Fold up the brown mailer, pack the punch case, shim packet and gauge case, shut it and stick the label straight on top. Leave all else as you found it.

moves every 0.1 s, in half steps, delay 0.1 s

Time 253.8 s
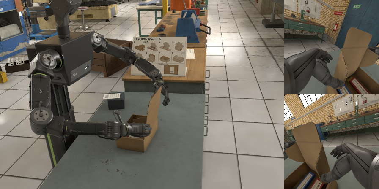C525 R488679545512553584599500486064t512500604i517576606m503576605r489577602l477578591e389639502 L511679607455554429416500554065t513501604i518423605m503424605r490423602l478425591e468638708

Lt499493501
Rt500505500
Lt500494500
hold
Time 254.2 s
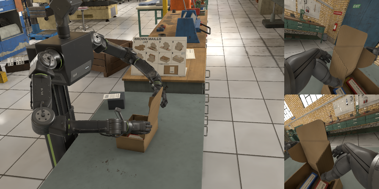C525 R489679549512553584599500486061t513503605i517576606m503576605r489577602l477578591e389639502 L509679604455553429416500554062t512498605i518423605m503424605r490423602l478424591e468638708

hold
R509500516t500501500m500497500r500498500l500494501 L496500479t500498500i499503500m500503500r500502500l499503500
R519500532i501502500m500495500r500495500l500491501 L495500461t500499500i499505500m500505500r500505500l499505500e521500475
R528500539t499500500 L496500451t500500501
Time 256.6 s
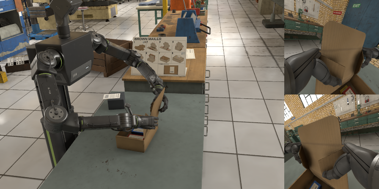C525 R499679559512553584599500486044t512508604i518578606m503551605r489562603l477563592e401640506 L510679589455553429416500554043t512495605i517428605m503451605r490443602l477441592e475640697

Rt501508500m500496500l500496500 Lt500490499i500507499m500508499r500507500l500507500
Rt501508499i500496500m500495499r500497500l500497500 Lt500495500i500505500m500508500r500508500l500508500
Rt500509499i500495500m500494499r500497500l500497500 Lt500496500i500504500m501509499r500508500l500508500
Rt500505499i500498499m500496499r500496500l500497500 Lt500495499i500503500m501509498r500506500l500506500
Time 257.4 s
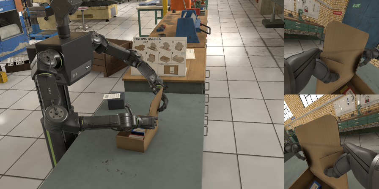C525 R499679560512553584599500486029t513515604i518571606m503544605r490554603l477556592e401640506 L511679589455554429416500554021t513483604i517440605m503459607r490455602l477453592e475640697

Rt500506499i500498499m500497499r500497500l500497500 Li500502499
Rt499506499i500497499m500496499 Lt500492498i500504499m500507496r500502500l500502500
Rt499506499r500497500l500497500 Lt500493499r500504500l500503500
Rt499506499i500498500m501496499r500497500 Li500503500
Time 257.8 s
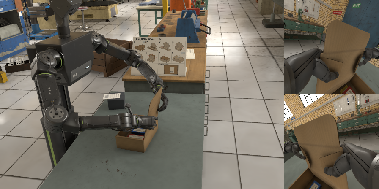C525 R499679560512553584599500486024t513518604i518568605m503541605r489551603l477552592e401640506 L511679589455554429416500554014t513479604i517444604m504461606r490456602l477455592e475640697

Rm501496499l500498500 Lr500503500l500503500
Ri500498501m501495499l500498500 Lt500499500i500500501
Ri500498500r500499500
Rt500505499r500499500l500498500 Li500499500m500505497
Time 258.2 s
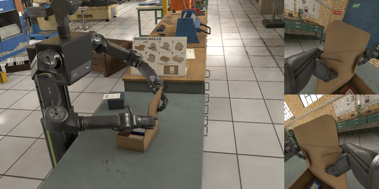C525 R499679559512553584599500486020t512521604i518566605m504540606r490548603l477550592e401640506 L511679589455553429416500554012t513478604i517447604m503461605r489460602l477458592e475640697

Ri500498500r500498500 Lt500496500i500501500m500504498r500501500l500501500
hold
hold
Rt501509498i500497499m500495497l500499500 Lt500491498i500502499m501505497r500501500
Rt501511498i500496499m500494497 L498498500t500489497i500503499m502506497
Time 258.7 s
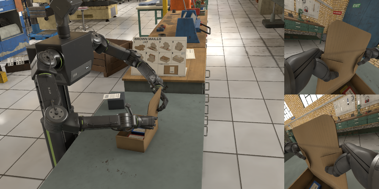C525 R499679559512553584599500486017t512522604i518563605m504539606r490546603l477548592e401640506 L511679589455553429416500554012t513479605i517447605m503462605r489461602l477460592e475640697

Rt501512498r500499500l500499500 Lt500488497i500504499
Ri500497500m501493496l500499500 Lm501507496
Lt500490498
Rt501512497 Lt500487497i500502499m498508495
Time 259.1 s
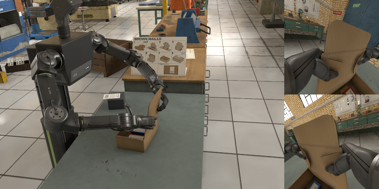C525 R499679559512553584599500486013t513523604i518559604m505539606r490545603l477547592e401640506 L511679589455554429416500554009t513478604i518451604m506462606r489462602l477460592e475640697

Rt501515496i500498500m499491495 Lt500488497
Rt501517495i500497499m498491494 Lt500486496i500503499m499508495
R495496503t500507498i500499499m499495497 L493498503t500494499i500500501m500504498
R489498504t501498500i500502500m504500500 L489498506t501501500i500498501m502501500
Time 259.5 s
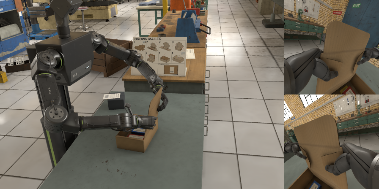C525 R499679559512553584599500486011t513525604i518556604m502540606r490545603l477546592e401640506 L511679589455554429416500554007t513476604i518453603m503461606r489462602l477460592e475640697

R486498500t501497500i500504501m504500500r500501500l500501500 L488498512500500502500t501503501i500497501m503500500r500499500l500499500
R483498493t501497500i500504501m503501500r500502500l500502500 L491498517t501503500i500497500m502499499r500498500l500498500
R482498485t500498500i500503501m501502500r500503500l500503500 L496498524t500502500i500496500m501499499r500497500l500497500
R480498476t500498500i500504500m501504499r500505500l500505500 L501498531t499502499i500495500m501496499r500495500l500495500
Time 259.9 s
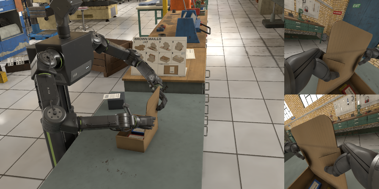C525 R497679559512553584599500486019t514520604i518560605m507543607r490546603l477548592e399639505 L509679591455553428416500554015t514481605i518449604m506458607r489461602l477459592e474639699

R477498468t499493500i500509500m501514498r500515500l500511500 L503498539t499506499i500489501m501483500r499485500l500486500
R474498463t499488499i500513500m499525497r500519500l500516501 L505498543t499511499i500484501m500473497r500477501l500480500
R473500455t499488499i499508500m497527496 L507500552t499512499i500487501m498477498l499480500
R470500448t499493499i499502500m497514498r500509499l500511499 L511500557t499507500i499493500m499489499r501489500l500489500
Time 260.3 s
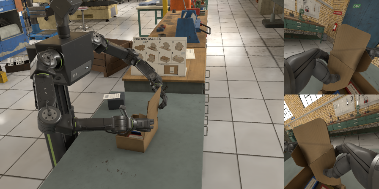C525 R493679553512553584599500486044t513511604i519573605m507560605r489562603l477562593e395639504 L510679598455553428416500553041t513490604i518435605m507438605r489443603l477442592e472639703

R467500435t499500500i499498500m499503500 L516500570t500501500i500499500m498498500r500493499l500491499
R462498424t500505501i500496501m498497502 L520498583t500496501i500501500m498501501
R467498435i500496501 L518498572t500495500r500496500
R478498462i500496500 L509498544t500496500l500499500
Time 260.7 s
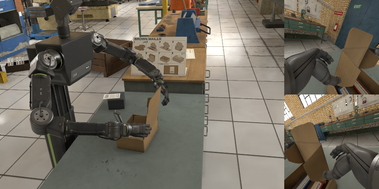C525 R488679541512553584599500486048t512509604i518571606m504569605r489568602l477569592e388639502 L514679611455553428415500553048t513492604i518432605m504432605r489433602l477431592e467638709

hold
hold
hold
R496496499498498500500m500499500l500499500 L498498500500502498500t500499500m500501500r500501500l500501500
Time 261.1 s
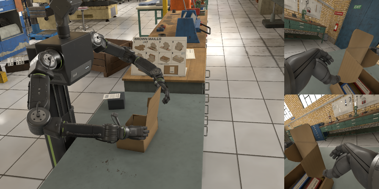C525 R486679538512553584599500486044t513511605i518568605m503568605r489568602l477569591e385639501 L514679615454553429416500554045t513490604i518433605m503432605r489432602l477430592e465638711

R485482493490490496500t500505500i500494500m500494500r500494500l500493500 L499496506504512490500t500494500i500506500m500506500r500506500l500507500
R472464485481480493500t500511500i500488500m500488500r500488500l500488500e493466481 L502492513509522483500t500488500i500512500m500512500r500512500l500512500
R459440477475472492500t500512500i500488500m500488500r500488500l500487500 L505490519512530478500t500488500i500512500m500512500r500512500l500512500
R452424473473468491500t500511500i500488500m500488500r500488500l500488500 L508488524514534476500t500489500i500512500m500513500r500513500l500512500
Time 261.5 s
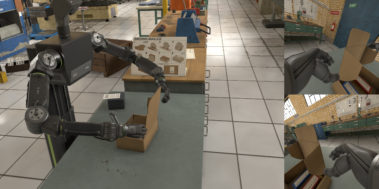C525 R483675536508559581600497493030t513518605i518560605m503560606r489560602l477560592e384636500 L515678616452558434420503560029t513482604i518441606m503440606r489440602l477439592e466638711

R451412475473468491500t500511500i500494500m500494500r500490500l500495500 L508486526512536476500t500490500i500506500m500506500r500506500l500505500
R458404483473468491500t500504500i500494500m500494500r500495500l500495500 L509484528514536476500t500492500i500506500m500506500r500506500l500505500
R476396496471468491500t500505500i500496500m500496500r500496500 L509482528515534474500t500497500i500504500l500503500
R496394511471468493500t500507498i500495499m500497499 L512482526515534474500t500499499i500503499m500502499
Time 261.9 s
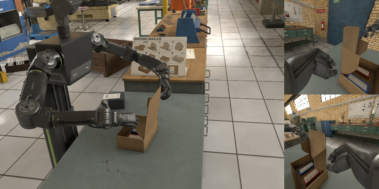C525 R475660532497571570599492513010t513528605i518551606m503550606r489550602l477552592e380626495 L516677621449570450436508577008t513471604i518450606m503450606r489450603l477448592e469636709

R521404530473468493500t500503500i500498500m500498500 L512482526514534476500t501491497i499507498m500504498
R541416546473468493500 L514482523512536476500t500498499i500502499m500501499e527480482
R557430559473468491500 L515480521512536476500t501492498i500504499m500503499
R563442568471468491500t500499500e612478521 L515478519514534476500t501488496i500506498m500503499
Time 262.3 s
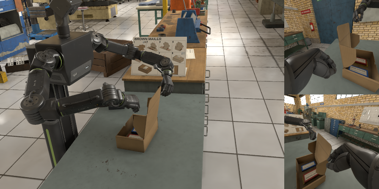C525 R479644537488583555594491534004t513531605i518548606m503548606r489548602l477550592e388621494 L519674626452581467455510589000t513466603i517455604m503453604r489451602l477450592e473633707

R566458576471468489500 L516476515514534476500t501486494i499508497m500504499
R565470582471468489500 L516474511515534474500t501492497i499505498m500502500
R564484588473468489500 L517474507513534474500t500508503i500497501m500497502
R562496590473468491500 L515476505514534476500t500508503e529476473
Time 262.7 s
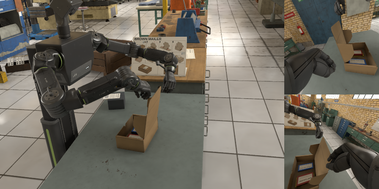C525 R491638550484592537585494553004t513531605i518548606m503548606r489548602l477550592e408617499 L523670629460590484477507597000t513462602i517455604m503456604r489451602l477450592e477629704

R556506587473470491500e596468555 L512480500514534476500m500497501e529470475
R547512579471470489500e582462555 L508484499514534476500e526468478
R537514565471470489500e568466550 L502490498509524483500e517478485
R526514551473470489500e553468544
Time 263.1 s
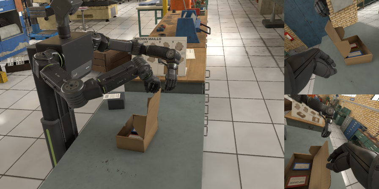C525 R502639564483597517572500569005t513531605i518548606m503548606r489548602l477550592e425613508 L526668629472596498498501600004t512469604i518452605m503452605r489451602l477450592e481625700

R513508531481480493500e535480530
Re516492515
hold
R496500499
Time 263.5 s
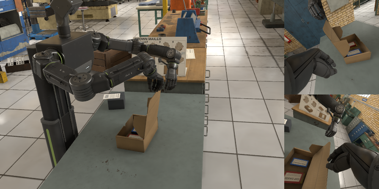C525 R505641569485599505564506576005t513531605i518548606m503548606r489548602l477550592e432609514 L526667630474597500501500600004t512469604i518452605m503452605r489451602l477450592e482623699

hold
hold
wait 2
R496500497 L496496499
hold
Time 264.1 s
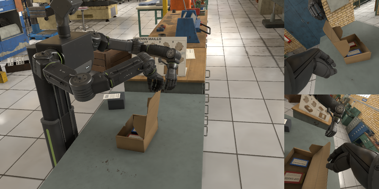C525 R505641569485599505564506576005t513531605i518548606m503548606r489548602l477550592e432609514 L526667629474597500501500600004t512469604i518452605m503452605r489451602l477450592e482623699

hold
R496498499 L496498499
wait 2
R493516503500500498500
R489532504501500496500
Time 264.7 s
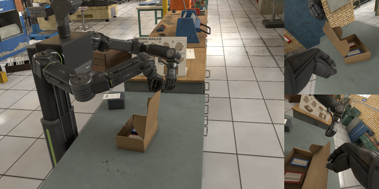C525 R505641569485599505564506576005t513531605i518548606m503548606r489548602l477550592e432609514 L526667629474597500500500600004t512469604i518452605m503452605r489451602l477450592e482623700

R485530505
R483518505
R479508506
R472508507m500502501
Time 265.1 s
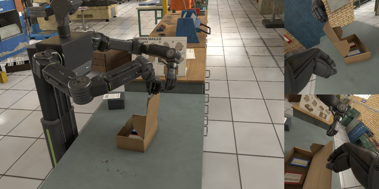C525 R503645570487599506565504576004t513531605i518548606m503546604r489548602l477550592e431612513 L526667630474597500500500600004t512469604i518452605m503452605r489451602l477450592e482623700

R466510508
R460514509m500504502e484502485
R456520511
R451528512m499506504
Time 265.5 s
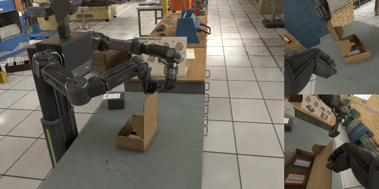C525 R498645573488599505564504576003t513531605i518548606m504544602r489548602l477550592e428612511 L526667630474597500500500600004t512469604i518452605m503452605r489451602l477450592e482623699

R449540512
R448554509499500504500m499509507
R448574507m499511509
R456582507
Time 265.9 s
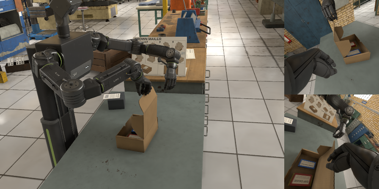C525 R489650576489599505564504576002t513531605i518548606m504543602r488550603l477550592e424613508 L525667630474597500501500600004t512469604i518452605m503452605r489451602l477450592e482623699

R475578504m499510505
R492568501r502494499
R502562498r502495499
R507558497m499505501
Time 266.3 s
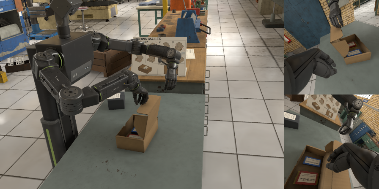C525 R486663576487599505564504576006t513531605i518548606m503550608r489548602l477550592e421620507 L526667629474597500501500600004t512469604i518452605m503452605r489451602l477450592e482623699

R507552495m499503500
R509546493m500501499
R509542493r500502501
R505534497m501496498r499502501
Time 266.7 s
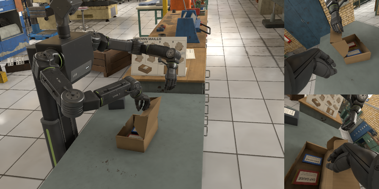C525 R487671576487599505564505576007t513531605i518548606m503553607r491546601l478549591e421624509 L526667629474597500500500600004t512469604i518452605m503452605r489451602l477450592e482623699

R479518506m500495498r499502501e494502497
R448502517l497502501 L497500495
R431496523497500493500 L496498475499506496500
R427498526495500485500r500501500l497502501 L496498451499512492500e520494465
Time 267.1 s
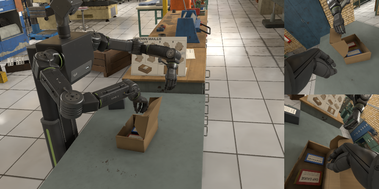C525 R483674577487599505564505576005t513531605i518548606m503548605r490548602l478549591e420625508 L526667629474597500501500600004t512469604i518452605m503452605r489451602l477450592e482623699

R427502526493500481500 L495498422498514487500e527496448
R427506526493500481500 L495498402498514487500e530498434
R418526530496498487500l501500500 L491498389498516487500
R410550537499496494500 L485498386498516487500
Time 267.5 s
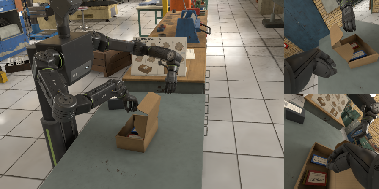C525 R471675582499600500565501576005t513531605i518548606m503548605r490548602l476551592e413626504 L525667615480598501509501600004t512469604i518452605m503452605r489451602l477450592e486623692

R415576536500494498500 L477500388498516486500
R423594533500494500500l500499500 L468500391496516485500
R437606526500494500500 L458500393496516487500
R448614519500494500500 L451500396496516487500e508504432
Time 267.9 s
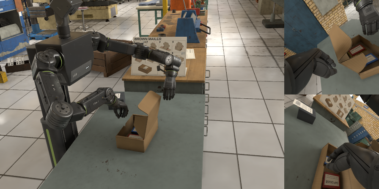C525 R457689588500600500563500578005t513531605i518548606m503548605r490548602l477550592e406635505 L522667595488599502520501598004t512469604i518452605m503452605r489451602l477450592e490624678

R457614515500494500500 L447502406496516487500e507500438
R466606510500494500500 L447502418496516487500
R474588508500494500500 L450500435496516487500
R483568505500494500500 L460500452498514489500
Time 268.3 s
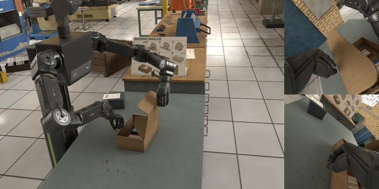C525 R450709590500600500560500580005t513531605i518548606m503548605r490548602l477550592e400644509 L513668579496600501530500596004t512469604i518452605m503452605r489451602l477450592e491625667

R489540502 L474500473497510491500
R496518501 L486500487
R498504502
L498500502500500500500
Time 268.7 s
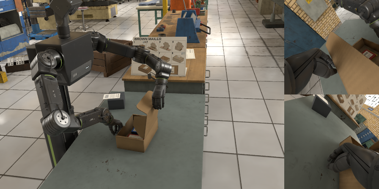C525 R448716590500600500558500582005t513531605i518548606m503548605r490548602l477550592e399647511 L509668574500600500535500594004t512469604i518452605m503452605r489451602l477450592e491625663

hold
hold
L498498502
hold
L499498504
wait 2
L498498502
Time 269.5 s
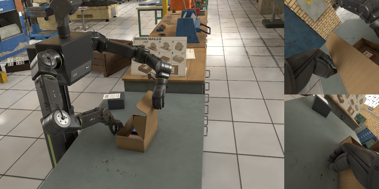C525 R448716591500600500558500582005t513531605i518548606m503548605r490548602l477550592e399647511 L509668574500600500535500594004t512469604i518452605m503452605r489451602l477450592e491625663

hold
hold
R502500498 L478494508
R507500495 L459492515
R507498497 L446492519
